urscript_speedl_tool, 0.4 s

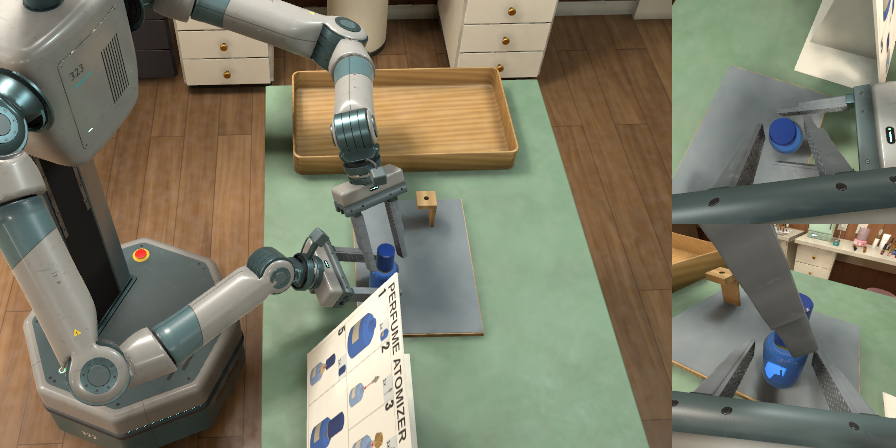R 108 1299 929, 83 47 30, 33 1 -94, 82. L 105 1233 925, 25 87 -43, -87 0 -49, 56. Base. Camera 1342, 1 77 63, 100 -1 0

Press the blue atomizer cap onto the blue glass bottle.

speedl(in_tool([0.008, -0.001, -0.107, 0.00, 0.00, 0.00]), a=5) # right
rq_move(92) # right
speedl(in_tool([0.021, -0.002, -0.114, 0.00, 0.00, 0.00]), a=5) # left
rq_move(143) # left
set_base([0.000, 0.000, 0.000])
